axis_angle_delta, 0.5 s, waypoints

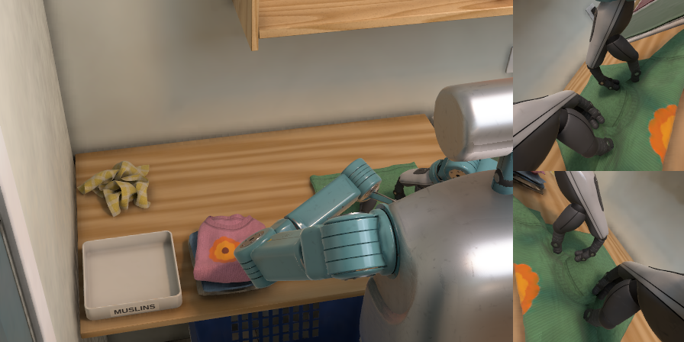R 487 -70 20, -1 0 -100, 89 46 0, 30, tips 15 25 124, 21 69 126, 4 69 125. L 483 42 20, 0 0 -100, -89 45 0, 30, tips 15 -24 125, 21 -69 126, 4 -69 125. Base. Camera -731 571 1234, 75 -16 -64, -20 -98 1

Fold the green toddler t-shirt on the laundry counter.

right position: 0.0 -0.1 -0.1; rotation: 0.17 -0.97 0.18 0.1; gripper: 1.9; thumb: 0.0 0.5 0.0; index: 0.0 -0.7 0.0; middle: 0.0 -0.5 0.0
left position: 0.0 0.1 -0.1; rotation: -0.49 -0.67 -0.56 0.1; gripper: 1.9; thumb: 0.0 -0.5 0.0; index: 0.0 0.6 0.0; middle: 0.0 0.5 0.0
